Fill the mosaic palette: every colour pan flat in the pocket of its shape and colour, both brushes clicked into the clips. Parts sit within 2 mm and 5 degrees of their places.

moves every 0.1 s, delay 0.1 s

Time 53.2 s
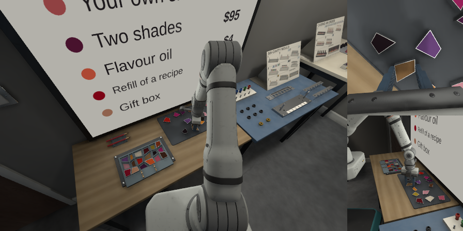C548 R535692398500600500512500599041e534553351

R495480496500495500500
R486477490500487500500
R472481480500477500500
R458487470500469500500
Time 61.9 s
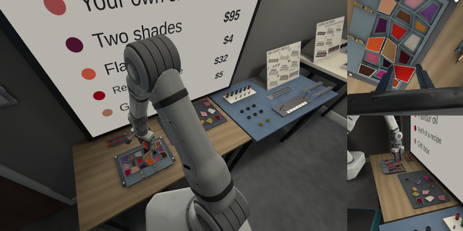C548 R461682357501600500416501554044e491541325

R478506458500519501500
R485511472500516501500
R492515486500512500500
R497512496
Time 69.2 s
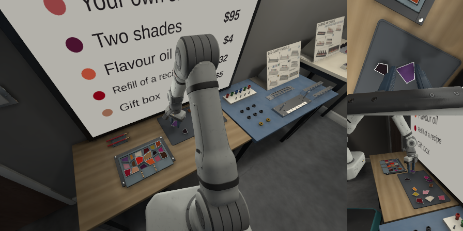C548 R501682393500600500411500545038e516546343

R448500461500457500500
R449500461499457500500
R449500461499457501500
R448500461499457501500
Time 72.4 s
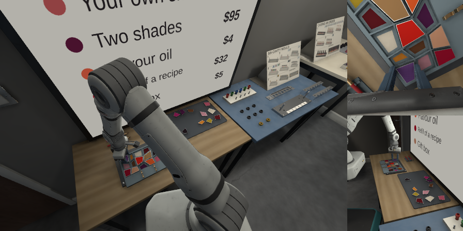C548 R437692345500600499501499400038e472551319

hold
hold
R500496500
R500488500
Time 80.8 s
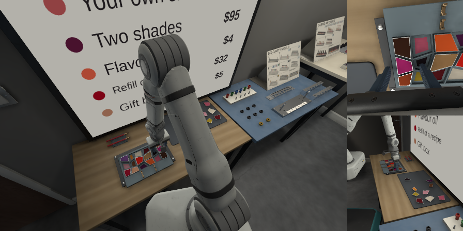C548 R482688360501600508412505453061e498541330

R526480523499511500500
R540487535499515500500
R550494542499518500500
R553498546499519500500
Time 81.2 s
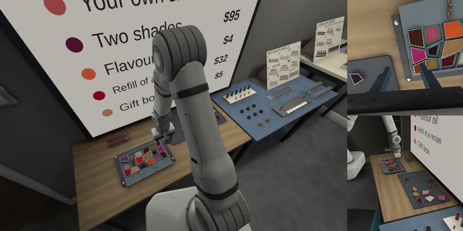C548 R491682368502600506406504465061e506538331

R553499546499519500500
R552500546499519500500
R553500546499519500500
R553500546500520500500
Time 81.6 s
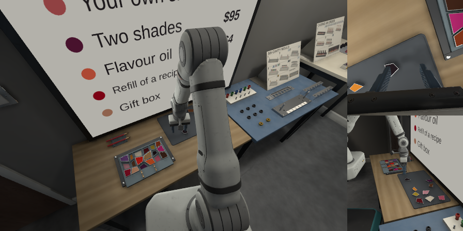C548 R515681388502600503400503494061e523543341

R553500546500520500500
R552500546500519500500
R552500547500519501500
R552500546500519501500
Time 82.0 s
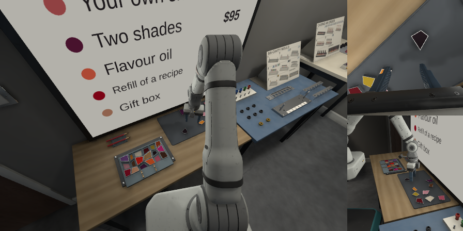C548 R533681404502600502402502518061e533548347

R553500546499519500500
R552501546499519500500
R549502544500519500500
R545505539501519501500
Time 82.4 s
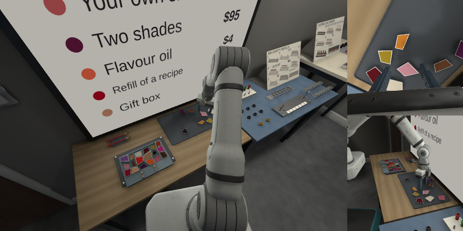C548 R554681423501600500410501543061e544560355

R534509530501517501500
R520516518500513500500
R508516508500508500500
R502509502
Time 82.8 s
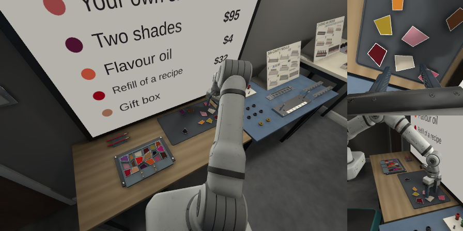C548 R569686436500600499423501564061e553574362

R501502500501501500500
hold
hold
R499504500
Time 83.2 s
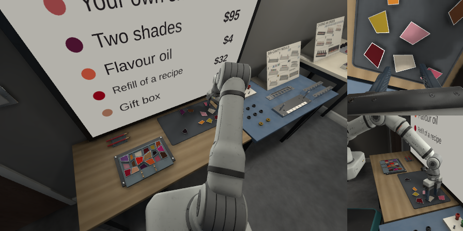C548 R569687436500600500424500566061e553574362

R499509499
R499512499
R500510500
hold
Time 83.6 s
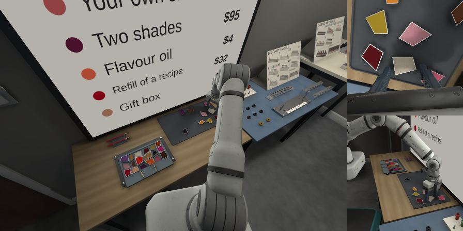C548 R569691436500600500424500565061e553576363

hold
R500500500
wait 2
R500500499500500500460
R500500499500500500460
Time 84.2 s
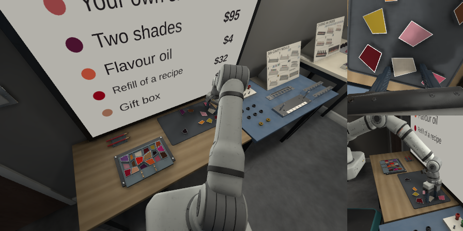C548 R569692436500600500424500565061e553577363

R500500500500500500460
R500499500500500500460
R500499500500500500460
R500499500500500500490
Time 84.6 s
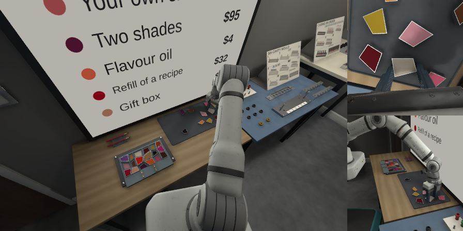C548 R569692436500600500424500565047e553577363

R500495500500500500490
R500487500500500500490
R495480496500499500500
R486476490500496500500
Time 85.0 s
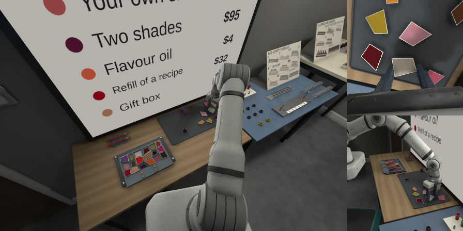C548 R569689436500600500424500565047e553576363

R471480480500492500500
R456487470500489500500
R446494462499488500500
R443498460499487500500
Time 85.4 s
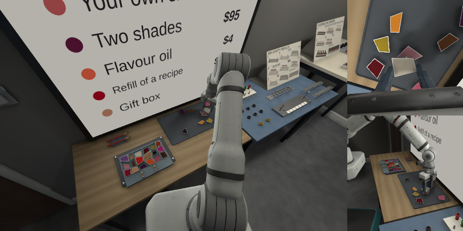C548 R556682427500600500417500556047e547564358

R443499461499487500500
R443500461500487501500
R443499460500487501500
R443499460500487500500
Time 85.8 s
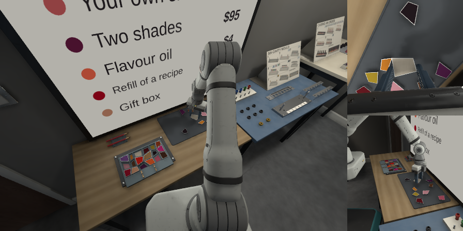C548 R530682409500600500408500538047e531551350

R443499460499487500500
R443500461499487500500
R443500460499487501500
R443500461500487501500
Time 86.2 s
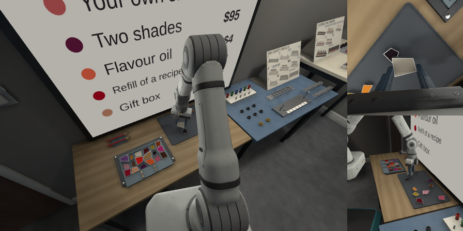C548 R507682393501600500402501521047e518545343

R443500460500487501500
R443500461500487500500
R443500461499487500500
R443499461499487501500
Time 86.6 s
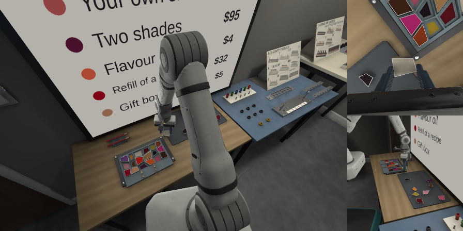C548 R487682379501600500400501505047e507543337

R443499461499488501500
R443500461500487501500
R445502463500487500500
R451504466500487501500
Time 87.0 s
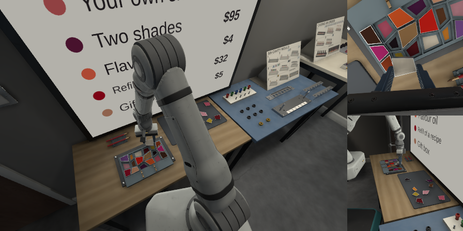C548 R464682363501600500401501487047e493542328

R462508474499489501500
R477514485499491501500
R489515494499494500500
hold
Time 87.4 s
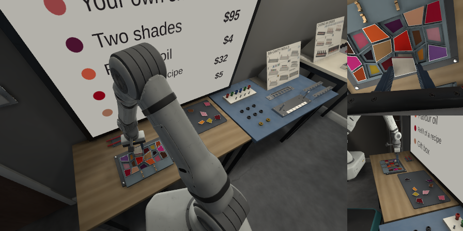C548 R451687354500600499404500472047e482546324

hold
hold
hold
R500504499501500501500
R501508499
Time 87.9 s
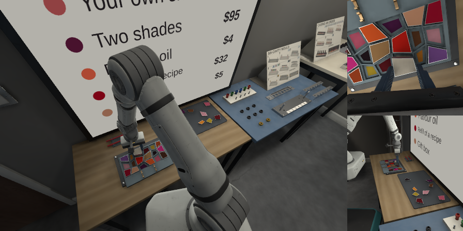C548 R451687354500600499404500472047e481546324

R501509499
R500507500
R500506500
R500505500
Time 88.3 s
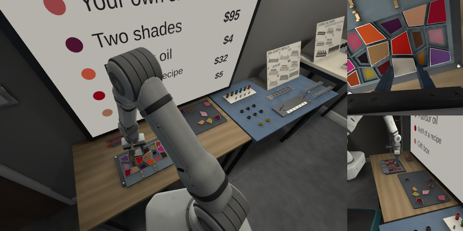C548 R451691354499600500404500472047e480548325

hold
hold
hold
R500500500500500500510
R500500500500500500509
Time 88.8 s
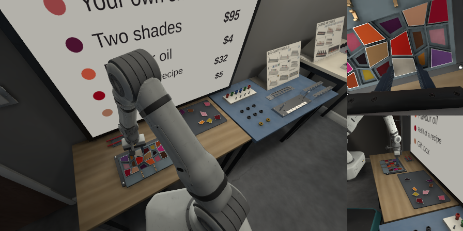C548 R451692354499600500404500472047e480549326

hold
hold
R500496500
R500488500
